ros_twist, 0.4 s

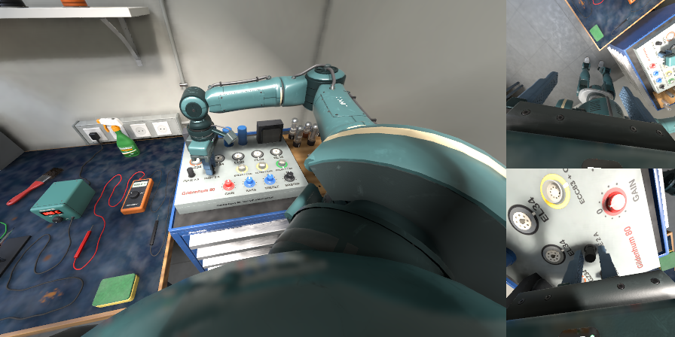R 439 -270 83, 0 0 -100, -58 82 0, 27. L 360 142 490, 0 0 -100, 0 -100 0, 110. Base. Head -49 44. Camera 82 -62 460, 46 -54 -70, -76 -65 0

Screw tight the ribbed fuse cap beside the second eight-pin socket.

right_twist: {linear: {x: 0.000, y: -0.001, z: 0.000}, angular: {x: 0.01, y: -0.01, z: 0.01}}
right_gripper: {position: 0.013}
left_twist: {linear: {x: 0.000, y: 0.000, z: 0.000}, angular: {x: 0.00, y: 0.00, z: 0.00}}
left_gripper: {position: 0.110}
cmd_vel: {linear: {x: 0.000, y: 0.000}, angular: {z: 0.000}}
head: {pan: 0.00, tilt: 0.00}
